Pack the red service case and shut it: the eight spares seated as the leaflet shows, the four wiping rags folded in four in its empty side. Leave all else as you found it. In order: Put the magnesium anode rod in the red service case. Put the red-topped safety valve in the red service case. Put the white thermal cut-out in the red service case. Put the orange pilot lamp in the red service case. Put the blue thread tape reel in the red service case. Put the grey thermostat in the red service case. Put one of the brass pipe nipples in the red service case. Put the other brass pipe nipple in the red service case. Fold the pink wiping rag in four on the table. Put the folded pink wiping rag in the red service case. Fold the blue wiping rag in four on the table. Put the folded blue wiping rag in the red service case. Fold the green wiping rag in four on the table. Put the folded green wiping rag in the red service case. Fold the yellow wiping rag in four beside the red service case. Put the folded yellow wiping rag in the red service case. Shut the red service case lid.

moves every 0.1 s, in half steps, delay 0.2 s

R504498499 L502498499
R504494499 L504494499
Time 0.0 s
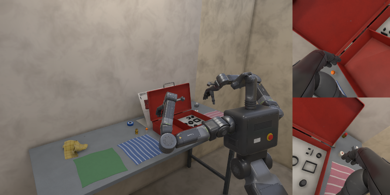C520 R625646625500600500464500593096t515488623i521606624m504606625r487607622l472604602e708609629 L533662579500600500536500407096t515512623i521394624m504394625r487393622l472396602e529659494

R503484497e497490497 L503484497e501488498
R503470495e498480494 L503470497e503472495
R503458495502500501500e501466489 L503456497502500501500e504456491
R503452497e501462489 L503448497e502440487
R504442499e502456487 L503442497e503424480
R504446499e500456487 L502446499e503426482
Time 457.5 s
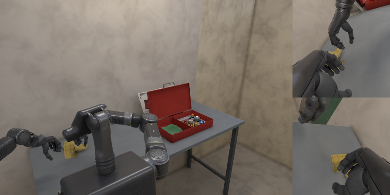C520 R402669510500600500404500527028t515525624i521568625m504569625r487568622l472571609e502634507 L380659472521597508476514404045t515483624i521423625m504423625r488422622l473421609e338630371

R437522520501536502500 L473498450505468480500
R437520520502536501500 L475500449505468480500
R441520519502536499500 L475500449503470480500
R453516516502528499500 L480500460501476483500
R468512513501520502500 L487498470502482487500
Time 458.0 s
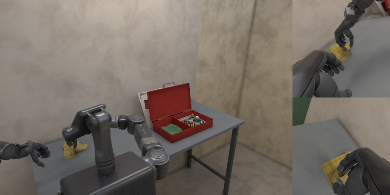C520 R384675516500600500418501558028t515525624i521568625m504569625r487568622l472571609e483634503 L373659459535591521509519402045t515483624i521423625m504423625r488422622l473421609e338634350

R486504508501510502500
R497500503 L501496496
hold
hold
hold
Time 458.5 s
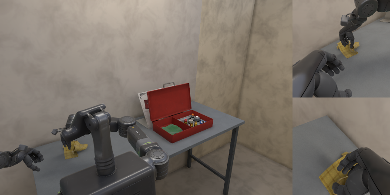C520 R377678518500600500428500570028t515525624i521568625m504569625r487568622l472571609e474635499 L370660453540588527523519405045t515483624i521423625m504423625r488422622l473421609e340636341

hold
L504498499
R507496502 L504498501
L505498503
hold
hold
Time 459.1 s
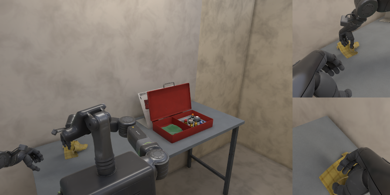C520 R377678518500600500428500570028t515525624i521568625m504569625r487568622l472571609e474635499 L370659453540588527523519405045t515483624i521423625m504423625r488422622l473421609e340636341

hold
R497506503500508500500i500501500r500501500 L504498499
R491516505500516500500
R486530508500524500500
R482534511501528502500 L502498499
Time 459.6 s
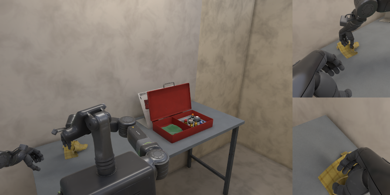C520 R376679519500600500430500572028t515525624i521568625m504569625r487569622l472571609e474635499 L370659453540588527523519405045t515483624i521423625m504423625r488422622l473421609e340636341

R480538510501532502500
R482536509502530499500
R488538508502520499500e466514477
R495540506e482516487
R501534502e492516494
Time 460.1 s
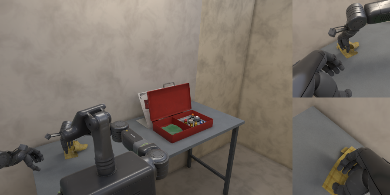C520 R371688521500600500449500586029t515525624i521569625m504569625r487569622l472571609e465639494 L370660453540588527523519405045t515483624i521423625m504423625r488422622l473421609e340636341

R502524499
R502512499
hold
hold
hold
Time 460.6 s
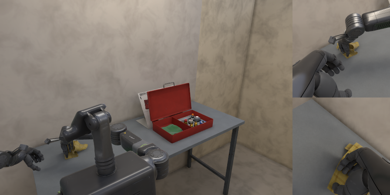C520 R371695522500600500451500587029t515525624i521569625m504569625r487569622l472571609e462642492 L370660453540588527523519405045t515483624i521423625m504423625r488422622l473421609e340636341

hold
R504500499
R502504499
R502506499
R502504499
R504504499t500499500
hold
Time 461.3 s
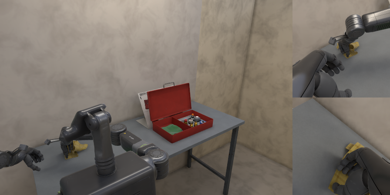C520 R370696522500600500451500587029t515525624i521569625m504569625r487569622l472571609e462643492 L370660453540588527523519405045t515483624i521423625m504423625r488422622l473421609e340636341

R504504499
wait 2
Ri500500501
R502504499498500501500i500501500r500498500l500499500
Rt500504500i500498500m500499500r500495500l500495500
R504506499t501509498i500496499m500498500
R504504499499500498500t501510498
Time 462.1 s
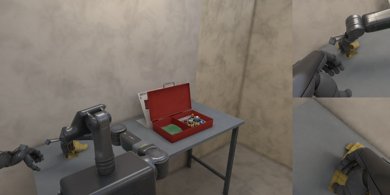C520 R370696522500600500451500587028t515525624i521569625m504569625r487569622l472571609e462643492 L370660453540588527523519405045t515483624i521423625m504423625r488422622l473421609e340636341

Rt501505499m500498500r500498500l500498500
R504504499t500500501r500498500l500498500
Rt500497501r500498500
Rt500497501i500501501r500498500l500498500
Rt500499500i500500501m500499500
Rt500506499i500496500m500498500
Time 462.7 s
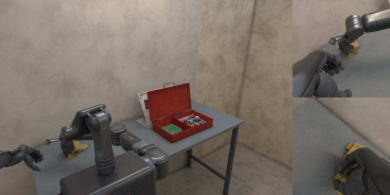C520 R370696522500600500451500587018t516533623i521565624m504566624r487562622l472564609e462643492 L370660453540588527523519405045t515483624i521423625m504423625r488422622l473421609e340636341

Rt501514496i500492498m500495499r500499500l500499500
Rt501516495i500491498m500495499r500498500l500499500
Rt501513495i500493498m500495499r500497500l500498500
Rt501508497i500495498m500496499r500497500l500497500
hold
Rt501508497i500494499r500498500l500498500
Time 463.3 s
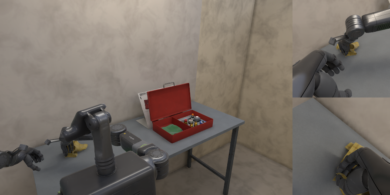C520 R370696522500600500451500587000t516544620i521558623m504560623r487560622l472562609e462643492 L370660453540588527523519405045t515483624i521423625m504423625r488422622l473421609e340636341

Rm501497500
Rt501508497l500499500
Rt501510496i499493498m500496499r500499500l500498500
Rm500496499r500498500
R504502499
Rt501511496i500493498l500499500
R504500501i500492498m500496499
Rr500499500l500499500
Rt501512495i500491497m500495498l500499500
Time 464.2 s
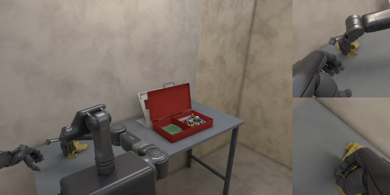C520 R370696522500600500451501587000t516543621i521557624m504558624r487555622l473557609e462643492 L370660453540588527523519405045t515483624i521423625m504423625r488422622l473421609e340636341

R504500499t501513495r500498500l500498500
hold
hold
Rm501495498
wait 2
R504490499
R506484498
R505474496501500502500
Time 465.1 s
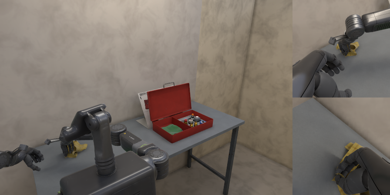C520 R371696522500600500451501587000t517543622i521557625m504558625r487553622l473555609e462643492 L370660453540588527523519405045t515483624i521423625m504423625r488422622l473421609e340636341

R507468496
R508464493
R509464495
R508466493
R509466495
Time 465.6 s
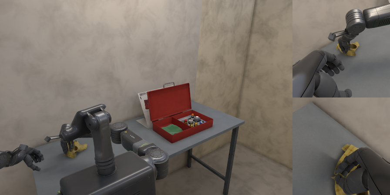C520 R371691521500600500451500587000t517543622i521557625m504557625r487553622l473555609e464640493 L370659453540588527523519405045t515483624i521423625m504423625r488422622l473421609e340636341

R507472496
R505480496
R506488498
R504494499
hold
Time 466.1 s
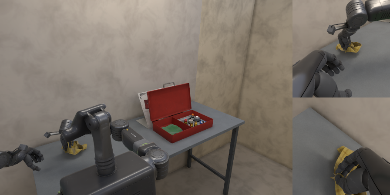C520 R373684520500600500451500587000t517543622i521557625m504557625r487553622l473555609e465637494 L370660453540588527523519405045t515483624i521423625m504423625r488422622l473421609e340636341

hold
hold
hold
R505480496500498500500 L502498499501498496500
R508462493 L501498502502496491500
R512440490500496500500e511468503 L499498502502494485500
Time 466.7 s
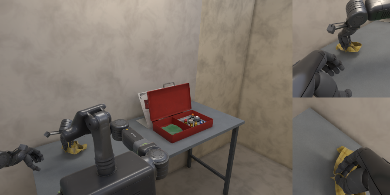C520 R373683520500600500451500587000t517543622i521557625m504557625r487553622l473555609e465637494 L370660453540588527523519405045t515483624i521423625m504423625r488422622l473421609e340636341

R515432487500494500500e509462504 L497500503503494482500
R516426489500492500500e511460503 L497500505505494480500
R515426487500494500500e513462500 L497500505505494480500
R517426487500494500500 L497500505505494480500
R516426485500494500500 L497500505505494480500
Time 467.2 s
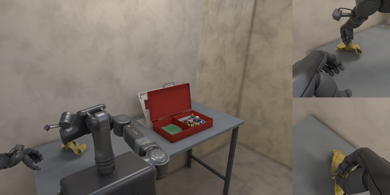C520 R375670518500600500447500585000t517543622i521557625m504557625r487553622l473555609e468630495 L369660454549581531530518406045t515483624i521423625m504423625r488422622l473421609e340637340

R520428484501492502500 L499500502505494482500
R522428483503490503500 L499500502505494482500
R525428480504488505500 L497500505505494480500
R525428480504488505500 L497500505503494480500
R525430480504488505500e526466503 L499500504503494480500
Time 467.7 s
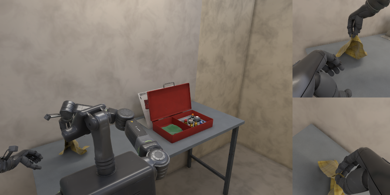C520 R379653514499600501442499581000t517543622i521557625m504557625r487553622l473555609e472621496 L368660456560571537537516409045t515483624i521423625m504423625r488422622l473421609e341639338

R525430480504488505500 L499500504505492480500
R527430478504488505500 L499500504505494480500
R527430478504490505500 L499500504505494480500
R527432478504490505500 L497500505505494480500
R529432477502488506500m500495498 L499500504505494480500
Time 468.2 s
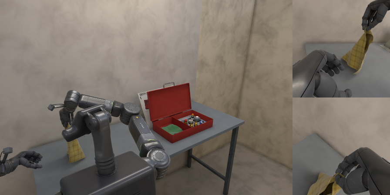C520 R384636510494600504434493575000t517543622i521557625m504557625r487553622l473555609e479614497 L368660457570558542545511411045t515483624i521423625m504423625r488422622l473421609e341640337

R532436474502488506500i499490496 L499500502505494480500
R537438470502490506500 L499500504505494480500
R540442467504490505500e531474499 L499500504503492482500
R541444463504490505500e535472498 L499500504503494480500
R543446462502490506500 L499500504505494480500
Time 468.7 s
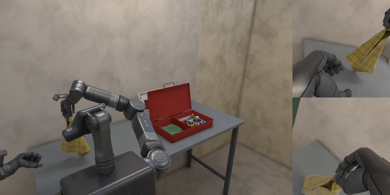C520 R391620504489599506428488568000t517544622i521557625m504557625r487553622l473555609e485608497 L367660459576543548551507414045t515483624i521423625m504423625r488422622l473421609e342642336

R541450463501492504500 L499500504505494480500
R535460471501492504500 L501502504504494484500
R525470478 L501500502503496489500
R516484489
Rt500513495
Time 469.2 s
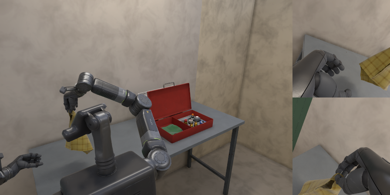C520 R400607495484598507423483562000t517543622i521557625m504557625r487553622l473555609e493603497 L366660460579529553556500417045t515483624i521423625m504423625r488422622l473421609e342645336

hold
hold
Rm500495498l500499500
Rr500499500
Rt500513494 L506496500
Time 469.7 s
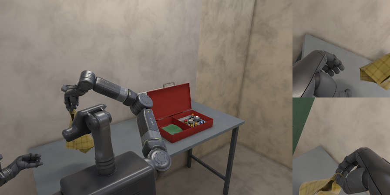C520 R402606494484598507423483561000t517544622i521558625m504557625r487553622l473555609e494602497 L366660460580527554556500417045t515483624i521423625m504423625r488422622l473421609e342645336

Ri499489496
hold
L502498499
hold
hold
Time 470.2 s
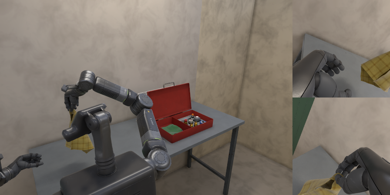C520 R402606494484598507423483561000t517544622i521558625m504557625r487552622l473554609e494602497 L366660460580527554556500417045t515483624i521423625m504423625r488422622l473421609e342645336

hold
hold
hold
hold
hold
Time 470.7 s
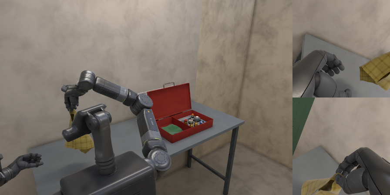C520 R402606494484598507423483561000t517544622i521558625m504557625r487552622l473554609e494602497 L366660460580527554556500417045t515483624i521423625m504423625r488422622l473421609e342645336

hold
hold
hold
hold
hold
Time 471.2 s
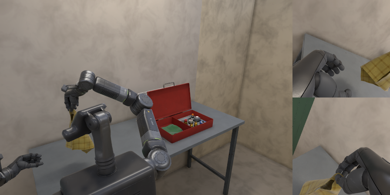C520 R402606494484598507423483561000t517544622i521558625m504557625r487552622l473554609e494602497 L366660460580527554556500417045t515483624i521423625m504423625r488422622l473421609e342645336

hold
hold
hold
hold
hold
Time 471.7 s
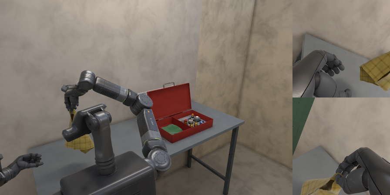C520 R402606494484598507423483561000t517544622i521558625m504557625r487552622l473554609e494602497 L366660460580527554556500417045t515483624i521423625m504423625r488422622l473421609e342645336

hold
hold
hold
hold
hold
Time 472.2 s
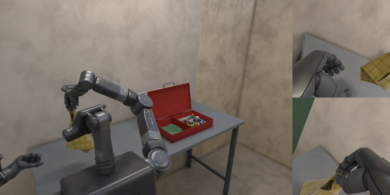C520 R402606494484598507423483561000t517544622i521558625m504557625r487552622l473554609e494602497 L366660460580527554556500417045t515483624i521423625m504423625r488422622l473421609e342645336

hold
hold
hold
hold
hold
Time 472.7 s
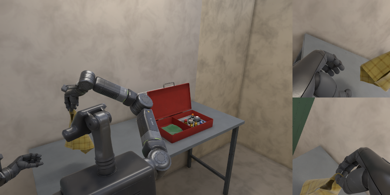C520 R402606494484598507423483561000t517544622i521558625m504557625r487552622l473554609e494602497 L366660460580527554556500417045t515483624i521423625m504423625r488422622l473421609e342645336

hold
hold
hold
hold
hold
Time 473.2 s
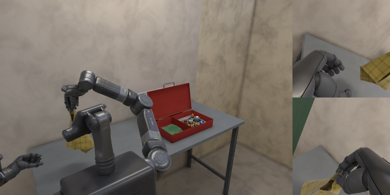C520 R402606494484598507423483561000t517544622i521558625m504557625r487552622l473554609e494602497 L366660460580527554556500417045t515483624i521423625m504423625r488422622l473421609e342645336

hold
hold
hold
hold
hold
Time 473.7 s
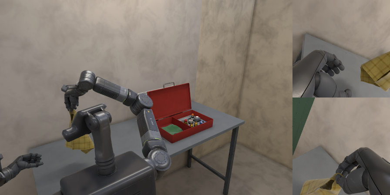C520 R402606494484598507423483561000t517544622i521558625m504557625r487552622l473554609e494602497 L366660460580527554556500417045t515483624i521423625m504423625r488422622l473421609e342645336

hold
hold
hold
hold
hold
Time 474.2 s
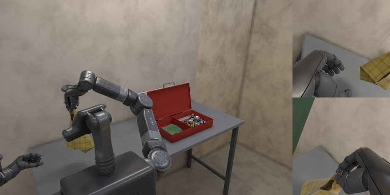C520 R402606494484598507423483561000t517544622i521558625m504557625r487552622l473554609e494602497 L366660460580527554556500417045t515483624i521423625m504423625r488422622l473421609e342645336

B499498500
B498492500
B495483500
B493473500
B490465500
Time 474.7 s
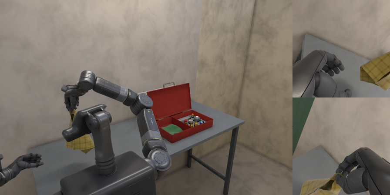C520 R402606494484598507423483561000t517544622i521558625m504557625r487552622l473554609e495602497 L367660460580526554556500417045t515483624i521423625m504423625r488422622l473421609e343645336

B488457500
B486450499
B485445499
B484441500
B482436500
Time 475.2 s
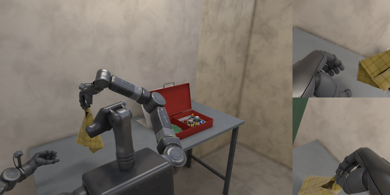C520 R422606500484598507423483561000t517544622i521558625m504557625r487552622l473554609e515602504 L386660467580527554556500417045t515483624i521423625m504423625r488422622l473421609e362645343

B481431500
B481431499
B480430500
B480430500
B481431500
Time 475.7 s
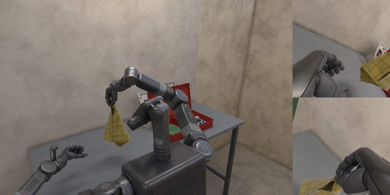C520 R455606512484598507423483562000t517544622i521558625m504557625r487552622l473554609e547602515 L420660478580527554556500417045t515483624i521423625m504423625r488422622l473421609e394645354

B482435499
B483438499
B484442500
B486448500
B487455500
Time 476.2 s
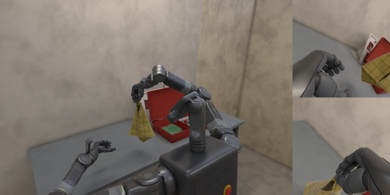C520 R486606522484598507423483562000t517544622i521558625m504557625r487552622l473554609e581602526 L451660489580527554556500417045t515483624i521423625m504423625r488422622l473421609e429645366

B489463500
B492471500
B494479500
B497488500
hold
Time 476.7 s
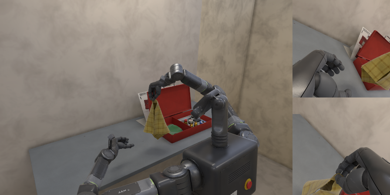C520 R512606531483598507423483562000t517544622i521558625m504557625r487552622l473554609e603602533 L476660498580527554556500417045t515483624i521423625m504423625r488422622l473421609e451645373

hold
hold
hold
hold
hold
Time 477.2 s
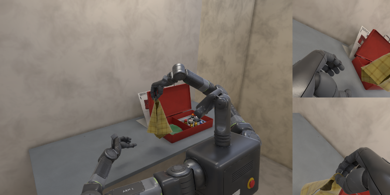C520 R514606532484598507423483562000t517544622i521558625m504557625r487552622l473554609e606602534 L478660499580527554556500417045t515483624i521423625m504423625r488422622l473421609e454645374

hold
hold
hold
hold
hold
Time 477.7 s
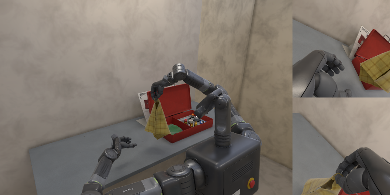C520 R514606532484598507423483562000t517544622i521558625m504557625r487552622l473554609e606602534 L479660499580527554556500417045t515483624i521423625m504423625r488422622l473421609e454645374

hold
hold
hold
hold
hold
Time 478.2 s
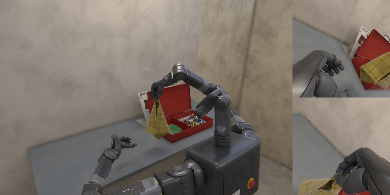C520 R514606532484598507423483562000t517544622i521558625m504557625r487552622l473554609e606602534 L479660499580527554556500417045t515483624i521423625m504423625r488422622l473421609e454645374

hold
hold
hold
hold
hold
